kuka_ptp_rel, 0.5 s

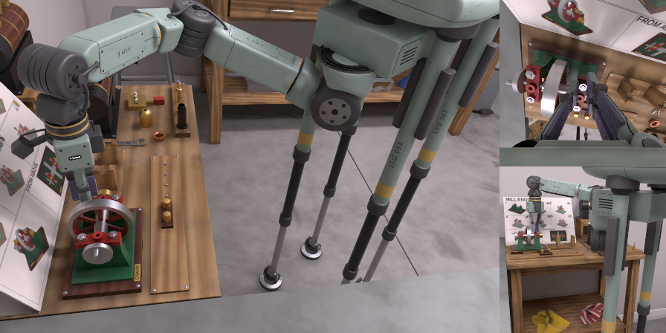R joints 56 109 -85 82 -72 97 46, 774 -132 115, -1 0 -100, -32 -95 0, 13. Torso joints 589. Base. Camera 955 425 666, -56 -51 -65, -73 68 9

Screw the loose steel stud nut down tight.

PTP_REL {A1 0.10, A2 -1.24, A3 1.55, A4 0.38, A5 -1.39, A6 0.81, A7 -16.91}
GRIP(27.8)
